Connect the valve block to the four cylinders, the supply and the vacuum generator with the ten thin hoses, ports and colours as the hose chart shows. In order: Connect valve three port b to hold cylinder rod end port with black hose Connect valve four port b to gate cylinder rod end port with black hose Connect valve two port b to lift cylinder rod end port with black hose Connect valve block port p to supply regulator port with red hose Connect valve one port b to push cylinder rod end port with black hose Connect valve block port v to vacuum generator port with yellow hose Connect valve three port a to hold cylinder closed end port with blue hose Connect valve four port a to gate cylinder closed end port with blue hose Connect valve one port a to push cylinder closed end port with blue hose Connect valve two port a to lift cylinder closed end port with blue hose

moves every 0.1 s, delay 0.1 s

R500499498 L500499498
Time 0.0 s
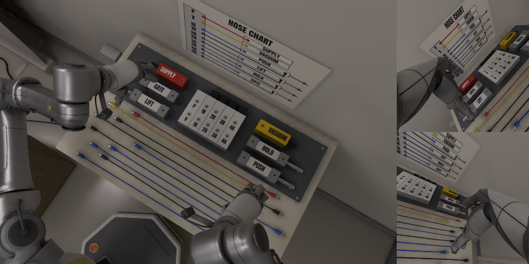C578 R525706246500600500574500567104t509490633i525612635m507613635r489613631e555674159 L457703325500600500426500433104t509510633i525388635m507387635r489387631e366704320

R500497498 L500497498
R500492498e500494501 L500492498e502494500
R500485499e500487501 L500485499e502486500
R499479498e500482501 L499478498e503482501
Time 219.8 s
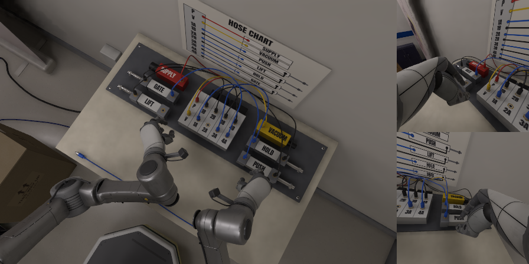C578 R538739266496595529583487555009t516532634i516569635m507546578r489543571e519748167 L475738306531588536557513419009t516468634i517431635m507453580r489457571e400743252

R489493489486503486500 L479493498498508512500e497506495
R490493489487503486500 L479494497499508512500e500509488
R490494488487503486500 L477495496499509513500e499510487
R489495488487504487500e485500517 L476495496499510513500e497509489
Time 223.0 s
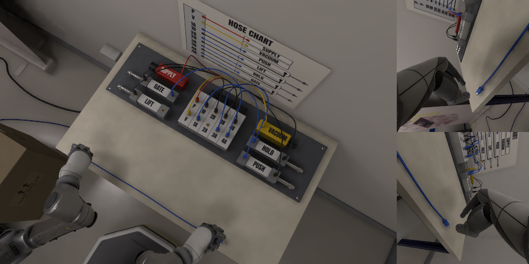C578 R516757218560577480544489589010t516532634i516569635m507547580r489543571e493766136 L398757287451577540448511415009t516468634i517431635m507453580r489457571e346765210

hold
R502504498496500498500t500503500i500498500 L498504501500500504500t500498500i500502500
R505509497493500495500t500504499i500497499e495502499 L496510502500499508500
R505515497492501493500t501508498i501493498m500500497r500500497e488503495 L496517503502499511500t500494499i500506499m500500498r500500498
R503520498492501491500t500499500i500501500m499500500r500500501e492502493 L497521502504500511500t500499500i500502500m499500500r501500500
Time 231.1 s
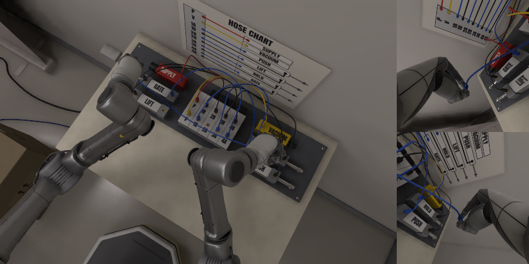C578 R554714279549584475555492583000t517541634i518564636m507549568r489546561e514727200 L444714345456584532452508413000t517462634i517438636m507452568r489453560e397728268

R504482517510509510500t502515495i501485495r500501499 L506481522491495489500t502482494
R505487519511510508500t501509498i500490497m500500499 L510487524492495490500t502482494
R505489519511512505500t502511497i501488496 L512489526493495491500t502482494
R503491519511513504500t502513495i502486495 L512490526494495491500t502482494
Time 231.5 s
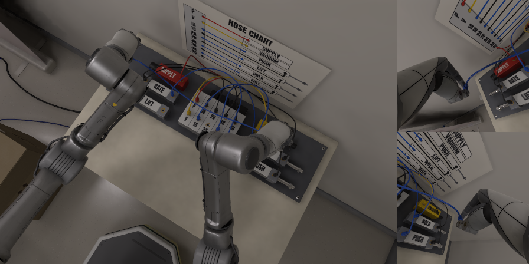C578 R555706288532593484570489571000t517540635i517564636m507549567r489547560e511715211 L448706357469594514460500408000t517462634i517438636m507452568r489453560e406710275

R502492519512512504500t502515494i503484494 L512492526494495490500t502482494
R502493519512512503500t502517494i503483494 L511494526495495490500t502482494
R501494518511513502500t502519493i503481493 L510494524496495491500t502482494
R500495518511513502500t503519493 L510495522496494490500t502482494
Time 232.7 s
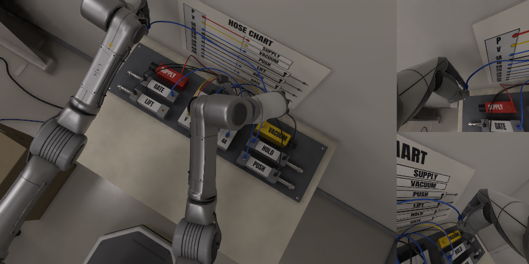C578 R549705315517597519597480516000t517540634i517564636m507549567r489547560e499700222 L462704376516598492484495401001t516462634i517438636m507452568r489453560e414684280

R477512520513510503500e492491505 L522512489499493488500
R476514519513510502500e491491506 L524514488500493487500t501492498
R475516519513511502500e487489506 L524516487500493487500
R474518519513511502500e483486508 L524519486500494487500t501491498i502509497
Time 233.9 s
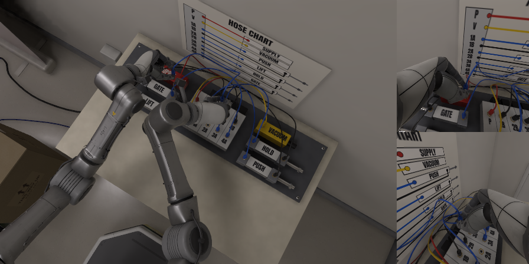C578 R517733325525577559594495467000t517540634i517564636m507549567r489547560e494713218 L477734347563578494490501401001t516462634i518438635m507451567r489453560e399737259

R482525476503502503500 L481528459499508497500t502482493i502518493e455529484
R484527477502502502500 L482529463499507497500t502482493i503518493e469527477
R488526480501501501500 L486527471t502482494e479522478
R493523486 L490524481t502482494e487514483
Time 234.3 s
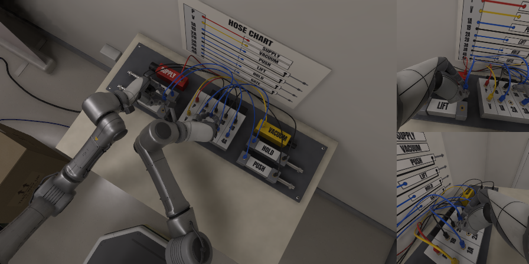C578 R510744316524575561593499464000t517540634i517564636m507549567r489547560e494723212 L470745332565575489482501402001t517462634i517438635m507451567r489453560e385748252

R497516491t503516494i503484494 L494517490499502500500t502485495i502516494e493507491
R499506496t502510497i502490497 L498508495t501491497i501510496
Rt501508498i501491498 Lt501492498i501508497
Ri501491497
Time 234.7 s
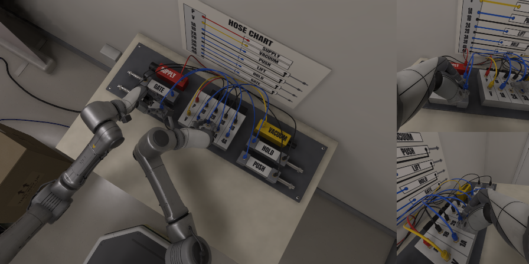C578 R508749314524575561593499464000t517540634i517564636m507549567r489547560e493728209 L468751329565575487481500402001t516462634i517438635m507451567r489453560e381752246

Rm500500501
Rt502509497
R501499498
R501499498
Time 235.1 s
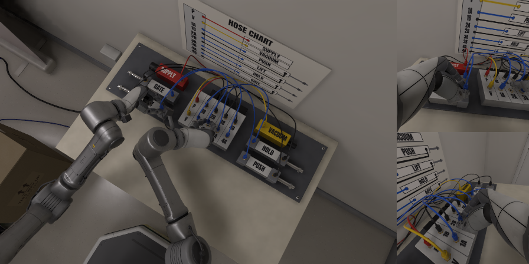C578 R508749314524576561593499464000t517540634i517564636m507549568r489547560e493728209 L468751329565575487480500402002t516462634i517438635m507451567r489453560e381752246

hold
hold
R500498498501500500500
hold
R500500498t502513496i502487496r500499501 L500500499t502487496i502513496m500501501r500500501
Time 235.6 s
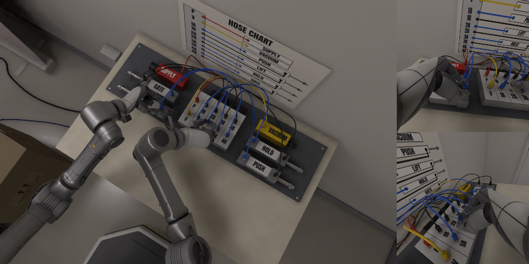C578 R508749314524575561593499464000t517540634i517564636m507549568r489547560e493728209 L468751329565575487480500402002t516462634i517438635m507451567r489453560e381752246

R500503497501500500500t503517494i503483494 L500503499t502483494i503516494
R499504497t503517494 L500504499t502483494
R500504498501500500500 L501504499t502483494i503517494
R500504498t503516494 L501504499t502484495r500500499
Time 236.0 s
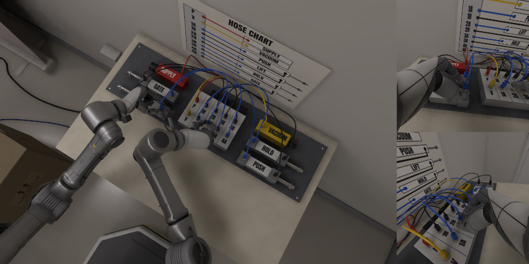C578 R508751313524575562593500464000t517541634i517564636m507549568r489546561e493729208 L468752329565575487480500402000t517461634i518438636m507452568r489453561e381753246

R500504498 L500504498
R500504499 L500503498
R500504499 L501504499t502484494
R501504499t503519493i503479492r500500499 L501504499t503480492i503521491
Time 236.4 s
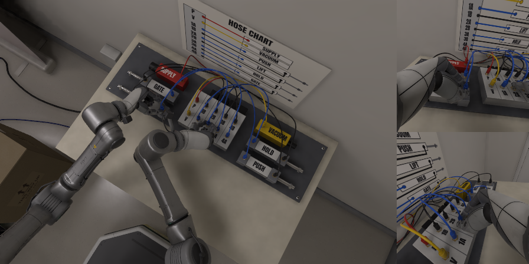C578 R508752313524574562593500464000t517541634i517564636m507549568r489546561e493730208 L467754329565575487480500402000t517461634i518438636m507452568r489453560e381753245

Rt503523491i504475490 Lt503477491i504524489
Rt504526489i505472488 Lt503474489i505527487
R500502499t504529486i505469485 Lt504470487i506530485
Rt505533484i503466482 Lt505467485i507533483
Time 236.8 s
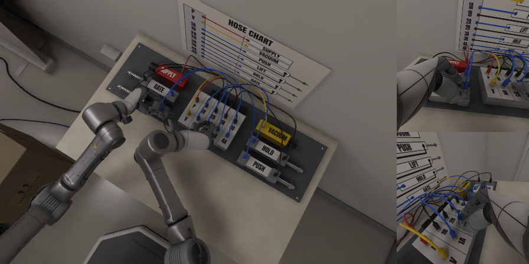C578 R508753313524574563593500464000t517541634i520564636m507549568r489546560e492730207 L467755329565575487481500402000t517461634i517439635m507452568r489453560e381753245

Rt505534483i505465481 Lt505466483i507534481
R501504499t506534483 L501504499t505466483
R501507499t506534483e503498501 L501507499t505466483
R500510499t506534483e503498501 L501510498500500501500t504466484
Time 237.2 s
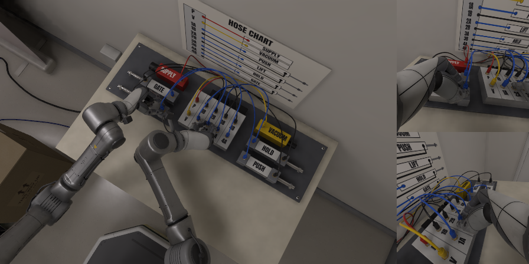C578 R508753313524574563593500464000t517542634i518564636m507549568r489546560e492730207 L468755329565575487480500402000t517460634i517439635m507452568r489453560e381753245

R501512500t506533483 L501512499t504467484
R501511500t506533483 Lt504467484i507535481
R501508499t506533483 Lt504467484
R501504499t504533483 L500504499t504467484
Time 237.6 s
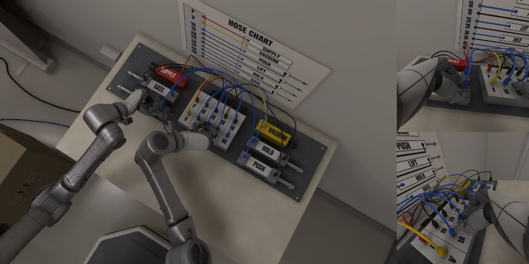C578 R508755313525573563593499464000t517542633i518564636m507549568r489546560e493730207 L468756329565575488480501402000t517460634i518439635m507452568r489453560e381753244

R501500499t504533483 L501500499t505467484
R501498499t504533483 L501498499t505467484
R501496499t504534483 L501496499t505466484
Rt504534483 Lt505466484
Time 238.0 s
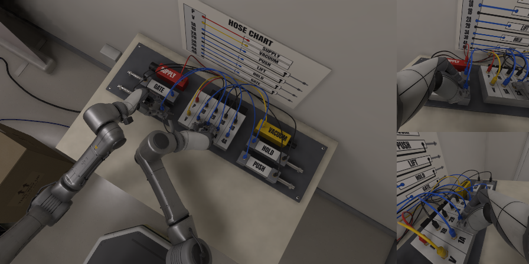C578 R508754313524574562593500464000t517542634i517564636m507549568r489546560e494730208 L468756329565575487481500402000t517461634i518439635m507452568r489453560e381753245

Rt504531485i506468484m500500499 Lt505466483
Rt504534483i507465482 L500496498t505466483
Rt504534483 Lt505466483
Rt503528487i505471486 Lt503472488i505529486
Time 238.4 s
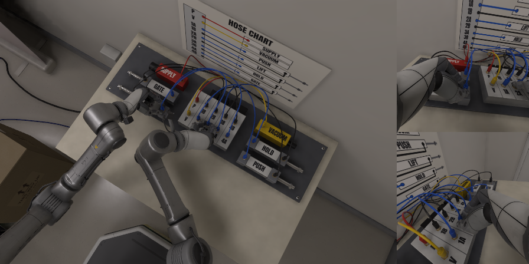C578 R508754313524575562593500464000t517541634i517564636m507549567r489546560e494730207 L468756329564575487481500402000t517461634i518439635m507452568r489453560e381753245

R500498498t501511496i502488496 L500498499t501489497i502511496
R500500498t500499500i499500500 L500500499t500501500i500499500
Ri499501500
hold
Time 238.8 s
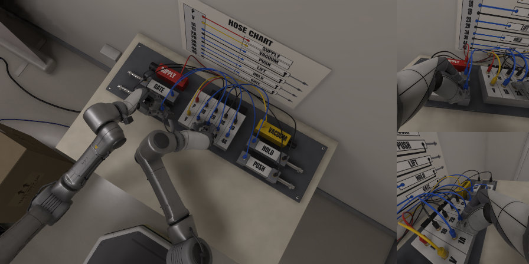C578 R508754313524574562593500464001t517540634i517565636m507549567r489546560e494730207 L468756329565575487480500402002t516463634i518437636m507452568r489453560e381753245

Rt500500499i500500499 Lt500500499i500500499
R500499498t500498499i500502499 L499499499t500502500i500498500
R498493493t499493500i500505500m500500502r500499503 L494493500t499505500i499494500m500500502r500501503
R496485486i500505500m500500505r500499506 L487485501t499505500m500501505r500502506
R497475478499498500500i499502500m500499509r500499507 L485474497501499501500t500503500i499497500m500501504r500503507
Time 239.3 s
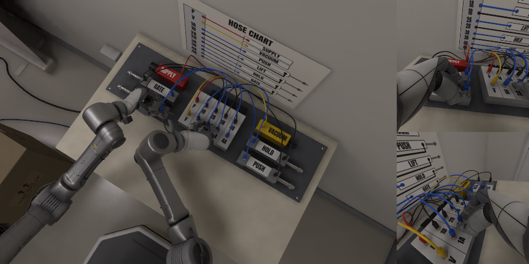C578 R508753312524574562593500464005t516537633i517568635m507549568r489546561e494730207 L467755329565575487481500402006t516465634i517434636m507452569r489454561e380753245

R500468471498496499500i500499500m500499505r500499506e520505488 L486466491m500501507r500502507
R508466468496492499500i500498500m500497505r500499505e529504485 L489463486502498503500m500500505r500501505
R514468469494488499500m499499504e533502483 L491465484504497505500
R512480479495491499500r500499502 L495478488m499500502r500500502
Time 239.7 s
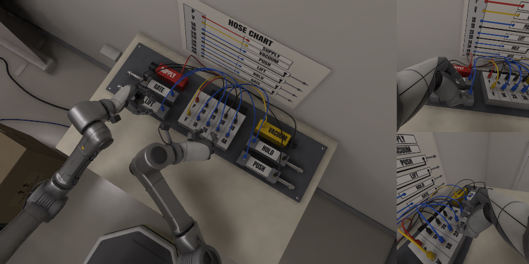C578 R508741301520576562596498471010t516532634i517570636m507547575r489544569e503733201 L460742327563577490483502401010t515468634i517431636m507453576r489457569e378752247

R505492492 L498492495m499500502
R500498499m500501502r500500501 Lm500500502
R499499500500500500500 Lm500500502
R500498497500499500500t500498501i500501500 L499498498500500501500t500501501i500498500
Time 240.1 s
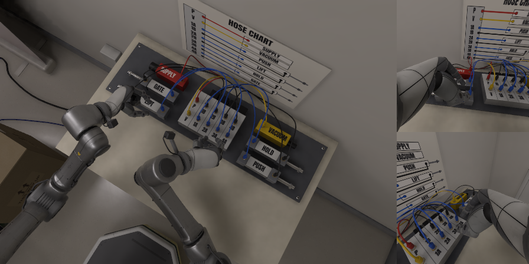C578 R511736296516578560598496479010t516532634i517570636m506546579r489543571e508733198 L459737324561579493484504401010t515468634i517431636m507453579r489457571e377752248

R507490486498494499500t499494500i499505500 L497489491502498503500t499505501i499495500
R515482473495488498500t499492500i500508500 L493480484504496505500t499508500i500492500
R519481465493485498500t498490500i499511500e535499475 L490479480504496506500t499510500i500490500
R518484462493485498500t499492500i500509500e536498472 L489482479504496506500t499509500i500491500
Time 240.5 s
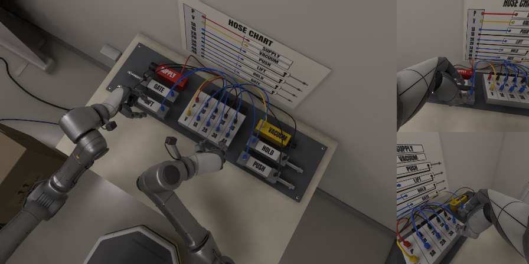C578 R513732291512580558599494489017t515527634i516574636m507547580r489544571e514734193 L456733322558581497487506401017t515473635i516426636m507453580r489457571e378751248

R517486462493485497500 L488486480504496506500
R516488461493485496500 L488488481503496506500
R516489461493485495500t500499500 L488488481503495506500
R516491462494485495500t500499500e531494463 L488489480503495507500
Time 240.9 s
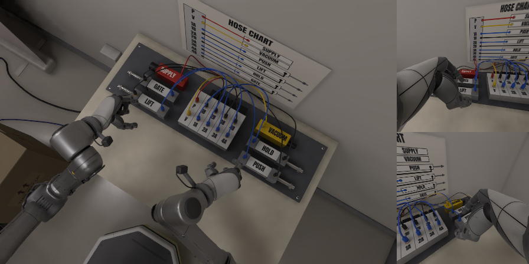C578 R521726272503586550598488515029t513519634i516583636m507547580r489544571e532733176 L450726313550586507494512401030t513481635i516417636m507453580r489457571e377752248

R516493462494485496500e531492460 L488492479503496507500
R515494463494485496500 L489494480503496507500
R512496468496487496500 L490496484502496506500
R509497475497491496500 L492498488502497504500
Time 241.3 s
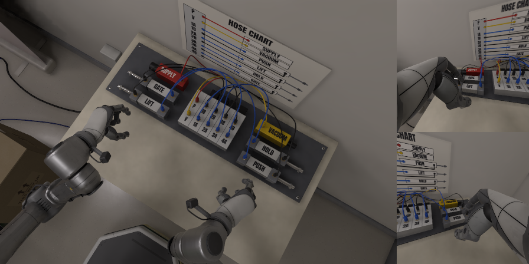C578 R528723255498590543591483538030t513519634i516583636m507547580r489544571e544730158 L445723305541590515500517401030t513481635i516417636m507453580r489457571e377752247

R505499486498495498500 L495499493
hold
L499500500499500501500
R499499500
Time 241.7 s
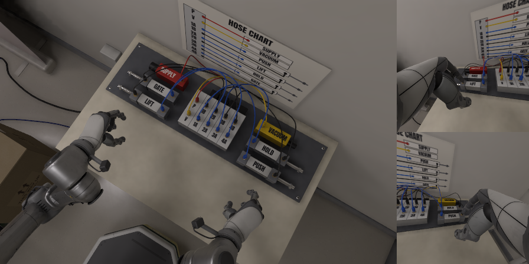C578 R530723250498591541588482545030t513519634i516583636m507547580r489544571e546730154 L443723302538591517501518402030t513481635i516417636m507453580r489457571e376752247

hold
hold
hold
L499499499
